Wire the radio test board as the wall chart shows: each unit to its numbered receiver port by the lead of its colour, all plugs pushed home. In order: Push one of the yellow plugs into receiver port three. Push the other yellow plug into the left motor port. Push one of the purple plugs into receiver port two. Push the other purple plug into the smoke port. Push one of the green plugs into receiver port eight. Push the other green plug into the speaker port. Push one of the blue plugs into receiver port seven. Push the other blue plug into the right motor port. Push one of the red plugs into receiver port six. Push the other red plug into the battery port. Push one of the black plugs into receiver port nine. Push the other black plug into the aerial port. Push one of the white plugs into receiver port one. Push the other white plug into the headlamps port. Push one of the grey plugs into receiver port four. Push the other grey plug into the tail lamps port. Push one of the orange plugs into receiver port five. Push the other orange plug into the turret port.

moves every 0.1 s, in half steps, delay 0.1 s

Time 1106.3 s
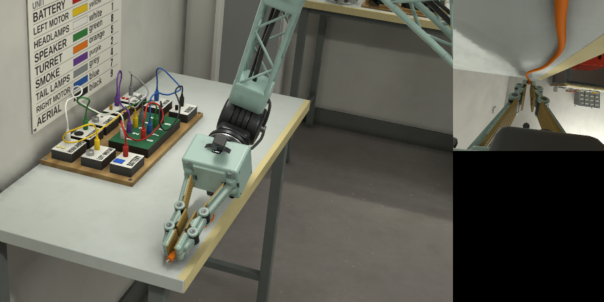C527 R493692535467537413593500464010e556549583

R484414571507482499500
R474426591513470496500
R468444602517460495500
R467454598521454497500
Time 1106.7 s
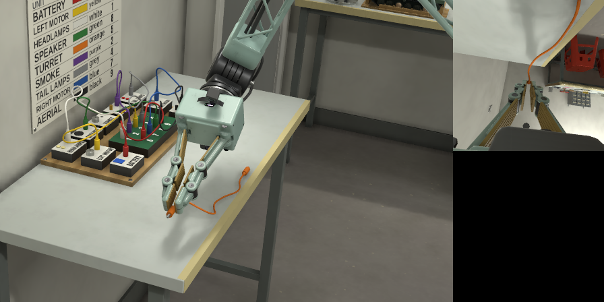C527 R490675551480545413598500478010e561542582

R464464595526450498500
R465472589527448500500
R466478588528444504500
R469482588531440507500
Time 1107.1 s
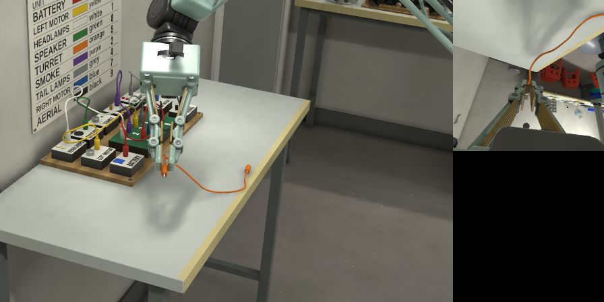C527 R483667572511562422599500515010e552551581

R470486589532438511500
R472490588532438514500
R476494587532436517500
R479496587530436518500
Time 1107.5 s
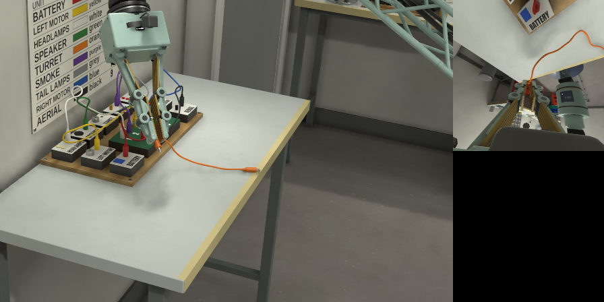C527 R477664591533578447583502555010e543560576

R482498587529436523500
R484498587526436528500
R487496587523436531500
R490496590522436534500
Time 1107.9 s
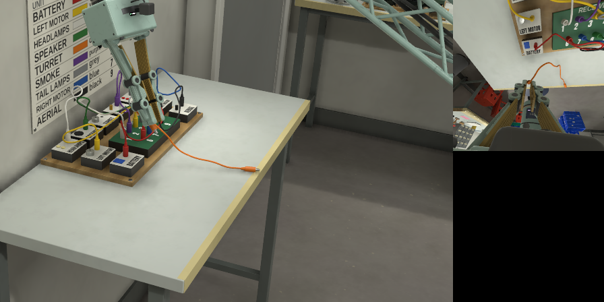C527 R473663609536590476550503586010e543556572

R491498592518436535500
R493496593512436537500
R494500595508438539500
R497502595502440538500
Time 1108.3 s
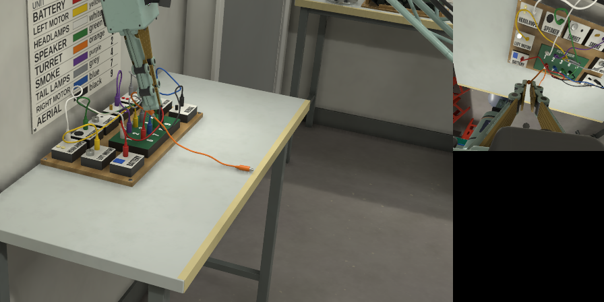C527 R472663628519598497506502600010e553543573

R497504592498442537500
R497508589496446534500
R496510588494448532500
R496514590490450531500
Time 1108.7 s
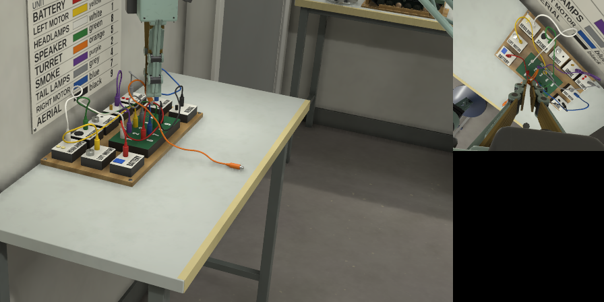C527 R471663647497600497465502594010e563541583

R496518588486450529500
R495522583483450526500
R492526577482452525500
R491532565483460520500
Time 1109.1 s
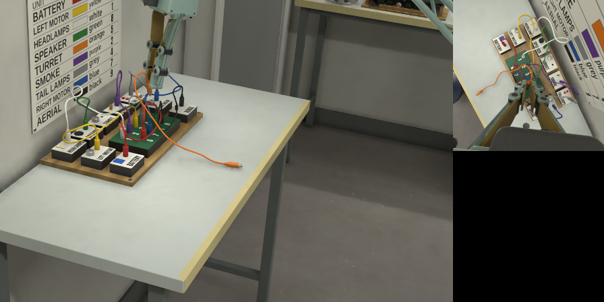C527 R470666665483597483433502574010e566557602

R492538551485466516500
R496544534488474514500
R496550517492486510500
R498546504
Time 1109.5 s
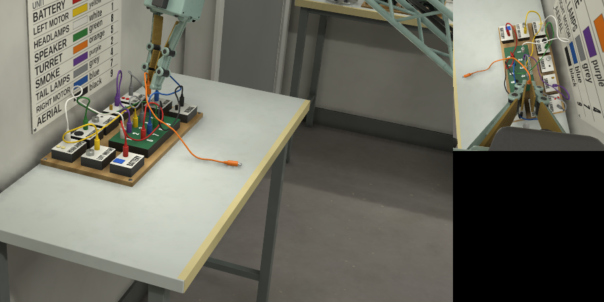C527 R469674674480593469418501557010e565577614

R500532500
R500516500501500499500
R500506500
hold
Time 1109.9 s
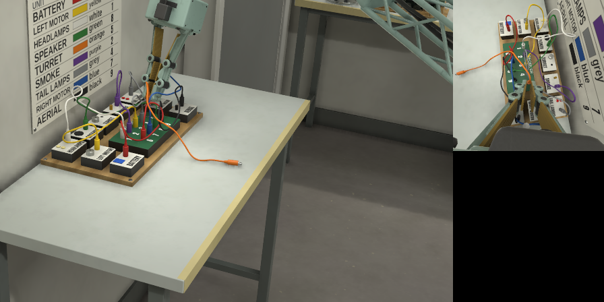C527 R469679675478592469418500557010e565579615

hold
hold
hold
hold
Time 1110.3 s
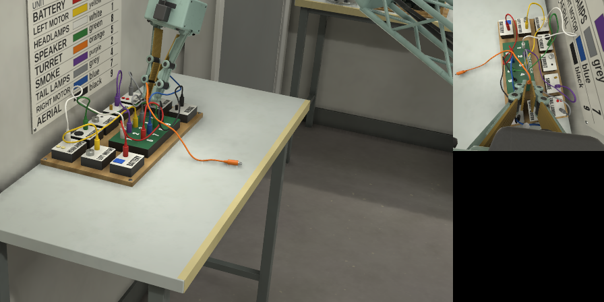C527 R469680674479593469418501557010e565579615

hold
R500508500
R500516500500500503500
R500520500
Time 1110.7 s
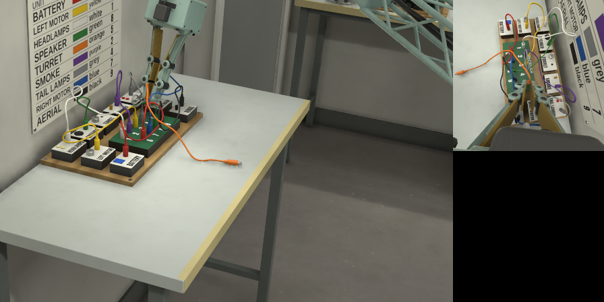C527 R469681674479593469418500557010e565579615

R500518500
R500518500
R500516500
R500514500
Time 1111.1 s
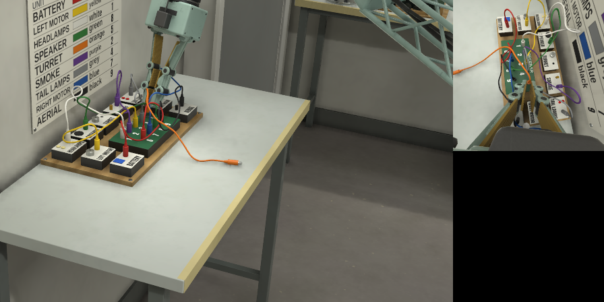C527 R469685674478592468418500557010e565580615

R500514500
R500518500
R500520500
R500522500
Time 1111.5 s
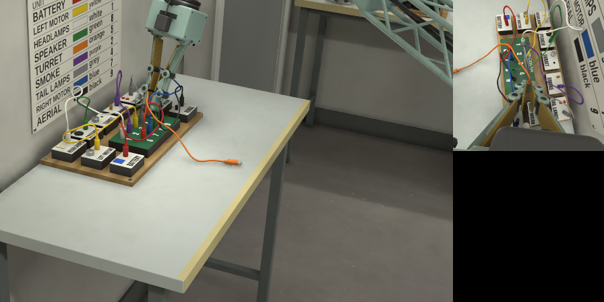C527 R469686674477592468418499557010e565581616

R500524500
hold
hold
R499506499
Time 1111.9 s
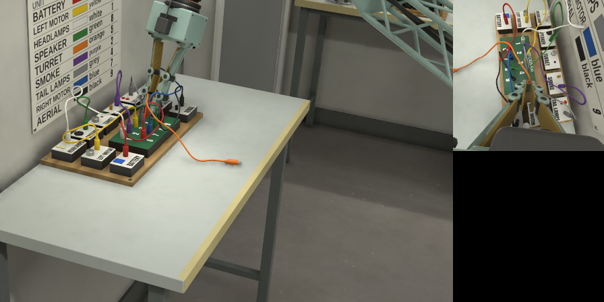C527 R469688675477592468418499557010e565582616

R499498499
hold
R500496500
hold
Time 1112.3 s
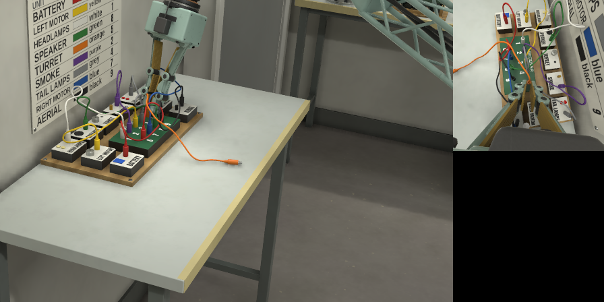C527 R469688674478592469418500557010e564581615

hold
R500496500500500500510
R500496500500500500508
hold
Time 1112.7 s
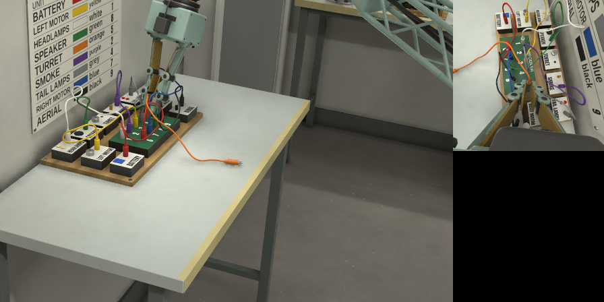C527 R469687674478592469418500557019e564581615

hold
R501492501
R504470504
R511442506501502499500
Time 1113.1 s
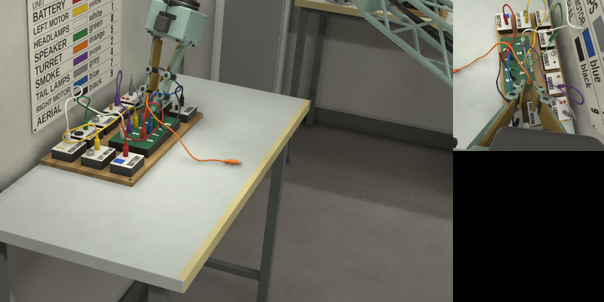C527 R469684675478592469418500557018e565580615

R520418504503504497500
R527420494506510495500
R532442479512518489500
R533462468515524487500
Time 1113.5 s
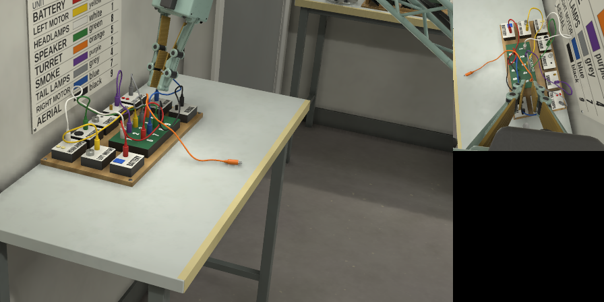C527 R475670674479594475423499563018e569563609

R534468461516526482504
R545474451520534477500
R550484436523544469500
R553492428524548464500
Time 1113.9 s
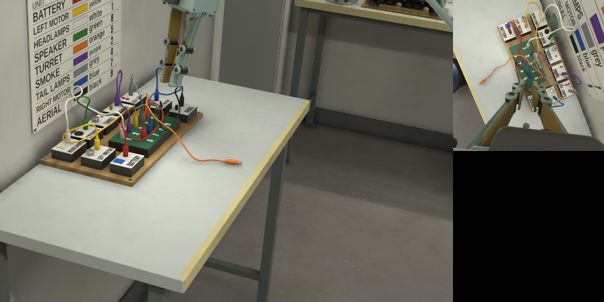C527 R484665663488599491441500581022e573540593

R550498430522548461500
R551506432516548458500
R551514432512548457500
R554528429509550454500
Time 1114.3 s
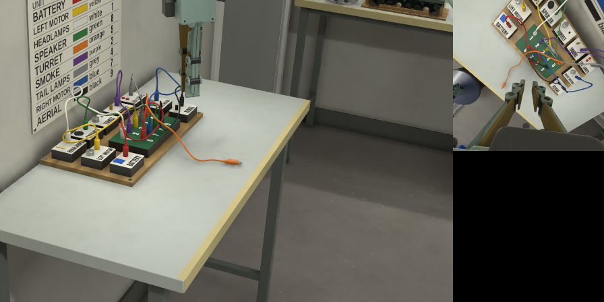C527 R495666649512599504474499596022e569532579

R556540430505550452500
R550556439502542460500
R542566451497530470500
R527562467497516481500
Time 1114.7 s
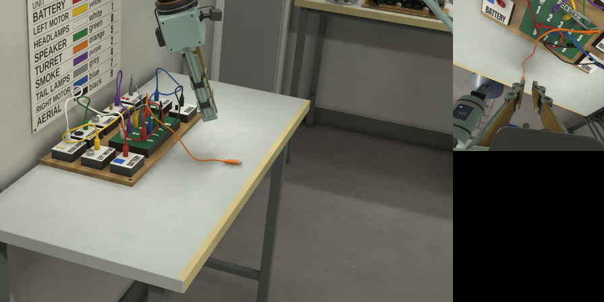C527 R505676636537593500504499600022e559540577

R512556484
R503536494
R501522499
R500508500
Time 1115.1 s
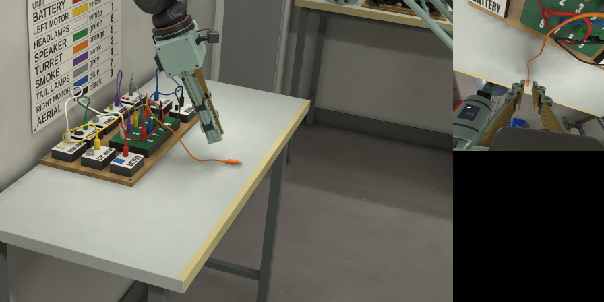C527 R507684634540591498506500600022e556545578

hold
hold
hold
R506502500499500490500
R513506499498500477500
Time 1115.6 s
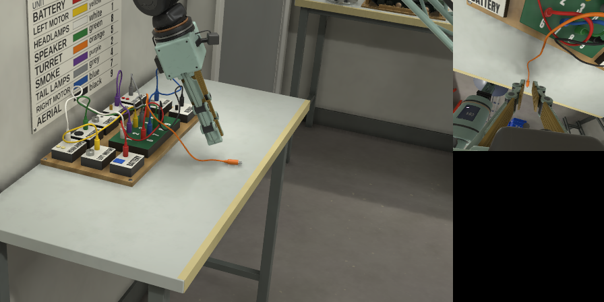C527 R507684634541591497506500600022e555546579

R520518498499498466500
R527524497498496456500
R527532494498496450500
R526540496499498452500
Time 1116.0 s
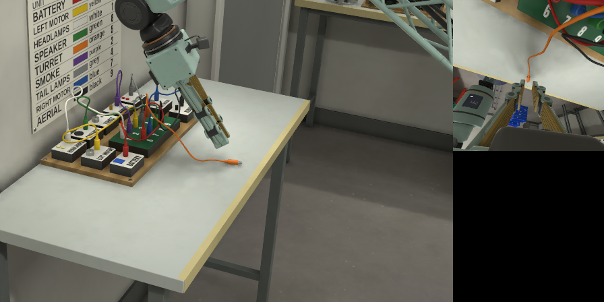C527 R511687633558581497505500600022e547558580

R519542497499498457500
R511540498499498466500
R506534497501498477500
R504526499501500489477
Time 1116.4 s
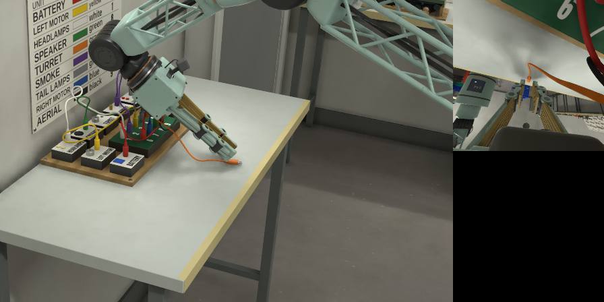C527 R515696633579561496504501600022e535586582

R501514499
hold
hold
hold
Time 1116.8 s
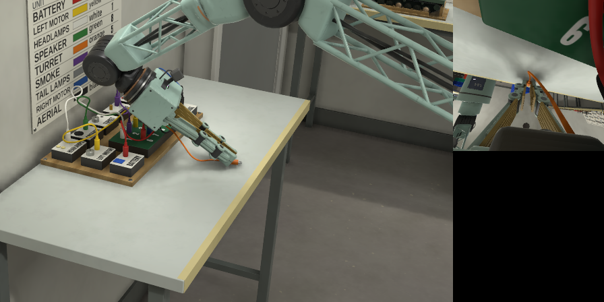C527 R515698633581559496505500600010e534589583

hold
R500482500
R499456501
R488424505500500503500
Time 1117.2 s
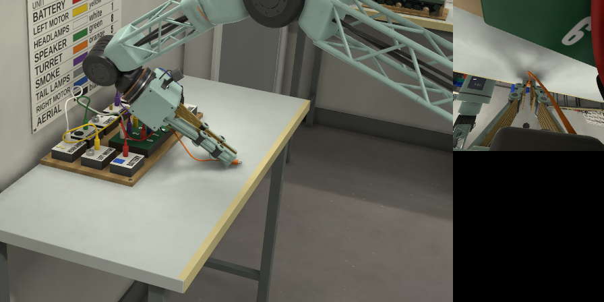C527 R515695633581558496504500600010e534586582

R474408510501500507500
R450402519502498523500
R431406528501496540500
R420420534500494554500
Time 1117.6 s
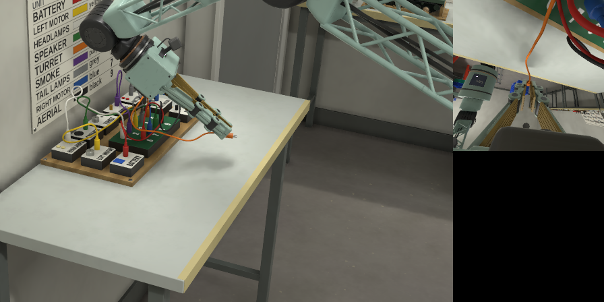C527 R509679635576565498503500600010e537577581

R416438538500494565500
R415458540499492571500
R417470540501492575500
R419480541499492576500
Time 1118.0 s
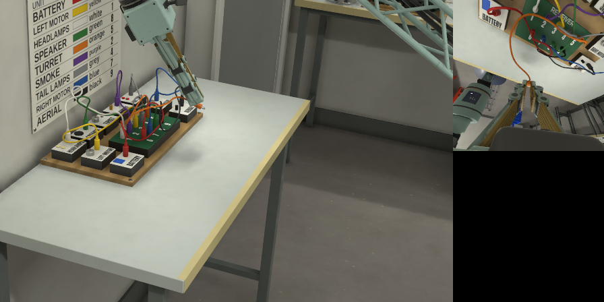C527 R490664644540592500498501600010e552551580

R417486540498492578500
R419492541496492579500
R422496542495494578500
R430498542494494570500
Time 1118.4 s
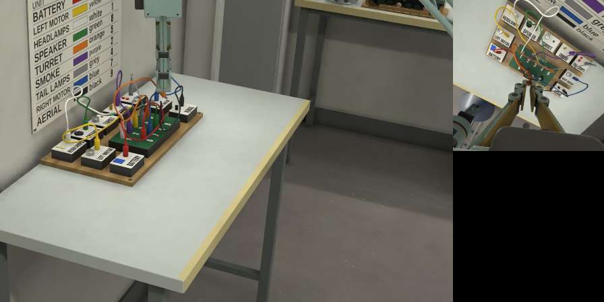C527 R473662652492600499491501600010e567537584

R436506539494494562500
R433514539494494556500
R423524543495494554500
R420536543494494544500
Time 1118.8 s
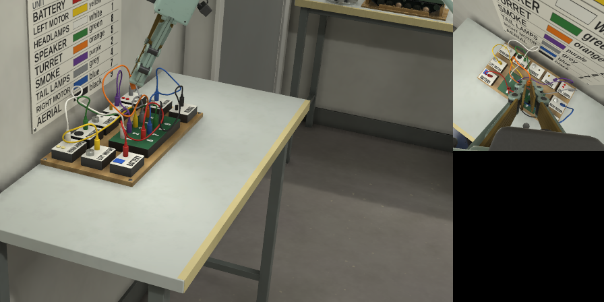C527 R458664660455589493486501599010e573539593

R427550539497494530500
R445560526499494517500
R471560513
R493548504
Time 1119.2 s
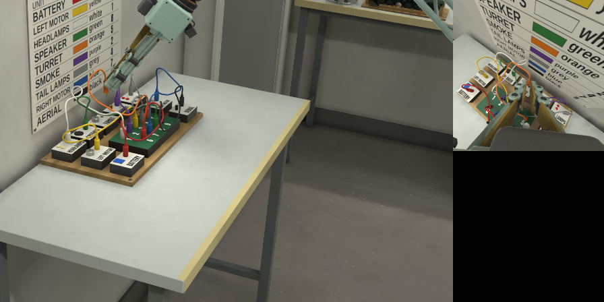C527 R445674666442581488481501598010e568554602

R501530499
R501518499
hold
hold
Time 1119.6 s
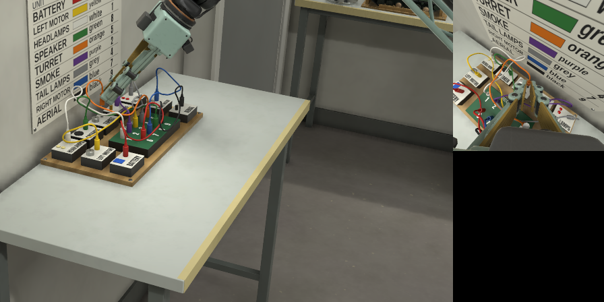C527 R445679666440579489481500598010e568555602

hold
hold
R500510500
R500518500
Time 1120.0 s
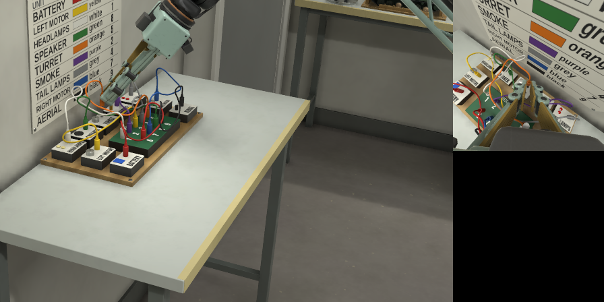C527 R445680666440580489481500598010e567556602

R500522500
R501520499
R500516500
R500516500
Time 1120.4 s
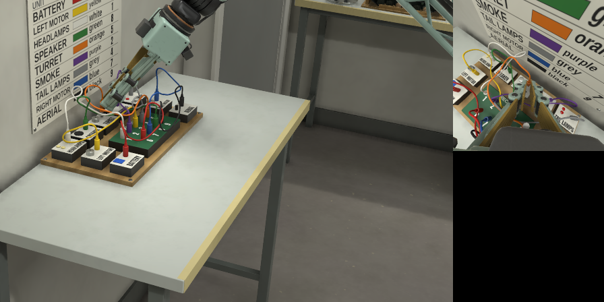C527 R445684666440579489481500598010e567558603

R500514500
R500514500
R500518500
R500520500
